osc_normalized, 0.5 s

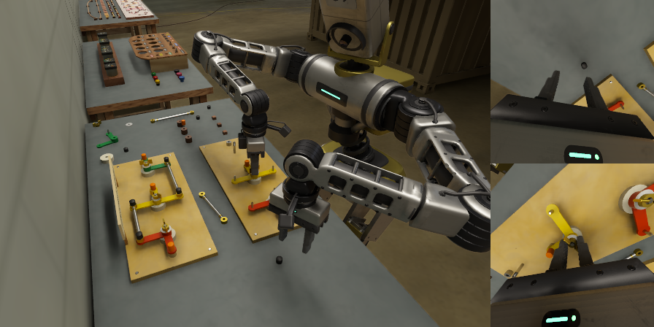R 314 -63 919, 0 0 -100, 47 88 0, 19. L 401 240 947, 0 0 -100, 38 -93 0, 47. Base. Camera 738 610 1496, -41 -71 -58, -86 51 -1

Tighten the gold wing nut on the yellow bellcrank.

[0.001, 0.000, 0.000, 0.001, -0.001, -0.480, 0.86, 0.000, 0.000, 0.000, 0.000, 0.000, 0.000, 0.14, 0.000, 0.000, 0.000]
